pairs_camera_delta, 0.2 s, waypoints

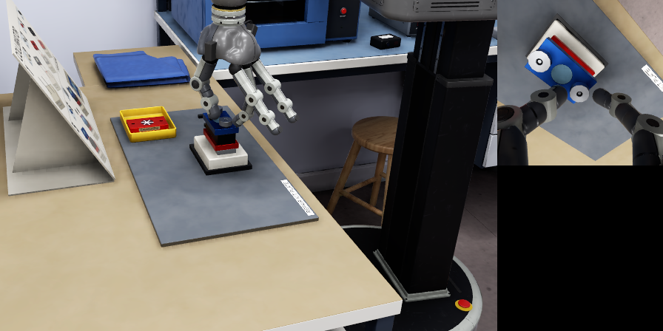R -42 -101 1247, -4 88 47, 86 27 -44, 30, tips 0 -28 176, 30 125 157, 0 26 178, -30 123 159. Camera 1458, 3 -88 -47

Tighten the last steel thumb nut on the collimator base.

position x=+0 y=+2 z=+1 rotation rx=+0.4 ry=-22.0 rz=-11.9 grip=-4 thumb thumb_x=+0 thumb_y=+4 thumb_z=+0 index index_x=+0 index_y=+0 index_z=+0 middle middle_x=+0 middle_y=-4 middle_z=+0 ring ring_x=+0 ring_y=+3 ring_z=-2
